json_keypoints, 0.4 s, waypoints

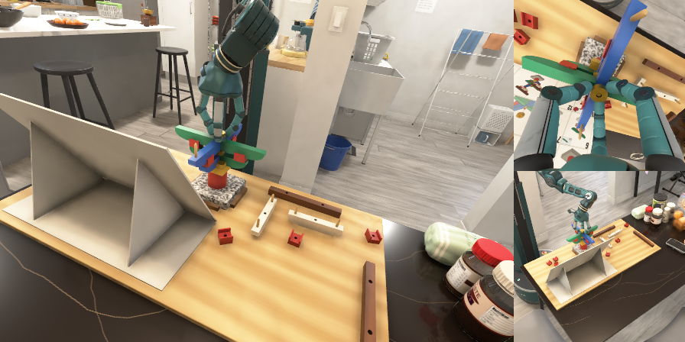R 546 -62 188, 0 0 -100, 54 84 0, 25, tips 0 -21 152, 18 10 152, -18 10 152. Base. Camera 1105 -48 444, -83 13 -54, 8 99 12
{"arm": {"points": [546.0, -63.0, 308.2, 533.3, -81.4, 188.1, 558.0, -43.4, 188.2], "thumb": [0.0, -21.3, 151.6], "index": [18.0, 10.4, 151.9], "middle": [-18.0, 10.4, 151.7]}, "base": [0.0, 0.0, 0.000]}

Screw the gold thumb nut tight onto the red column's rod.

{"arm": {"points": [544.7, -63.5, 308.8, 552.5, -83.9, 188.7, 536.8, -42.3, 188.8], "thumb": [0.0, -20.5, 151.1], "index": [17.1, 9.3, 151.3], "middle": [-17.8, 9.7, 151.6]}}
